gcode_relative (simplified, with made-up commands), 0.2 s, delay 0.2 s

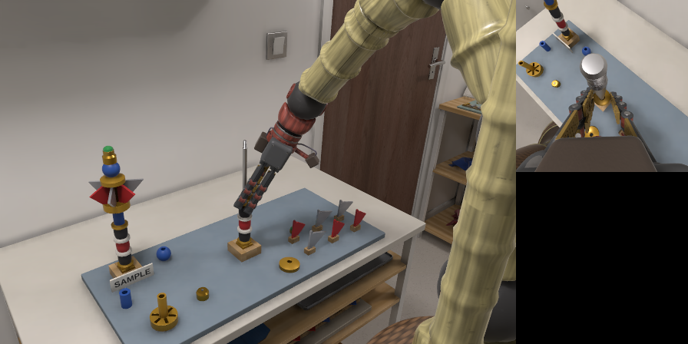R 590 27 951, 31 33 -89, 75 -67 1, 34. Base. Camera -172 520 1471, 74 -51 -44, -56 -83 1

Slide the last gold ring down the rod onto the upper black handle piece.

G91 G1 X0.0 Y0.0 Z0.0 A0.0 B0.0 C0.0 S44.2
